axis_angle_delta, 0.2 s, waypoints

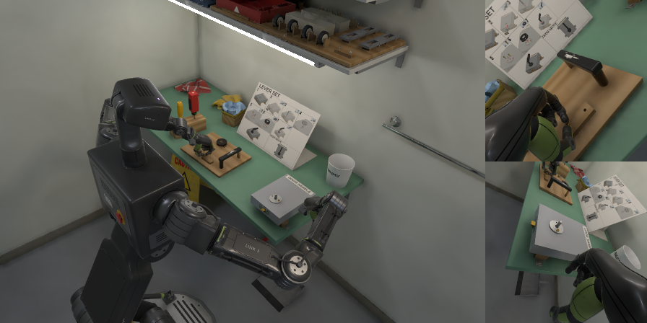R 538 -280 121, 1 0 -100, 44 90 1, 40, tips 15 9 125, 15 85 125, 6 44 74, -10 40 66, -21 39 59. L 526 371 33, 3 -1 -100, -97 23 -3, 0, tips 18 -35 106, 19 -54 108, 7 -44 67, -10 -41 59, -22 -40 54. Base. Camera -289 -797 1147, 52 58 -63, 76 -65 4

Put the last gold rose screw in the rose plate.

right position: 0.0 0.0 0.0; gripper: 4.1; thumb: 0.0 0.0 0.0; index: 0.0 0.0 0.0; middle: 0.0 0.0 0.0; ring: 0.0 0.0 0.0; little: 0.0 0.0 0.0
left position: 0.1 0.0 0.4; thumb: 0.1 -0.3 -0.1; index: 0.0 0.2 -0.1; middle: 0.0 0.0 0.0; ring: 0.0 0.0 0.0; little: 0.0 0.0 0.0
base: 0.0 0.0 0.0
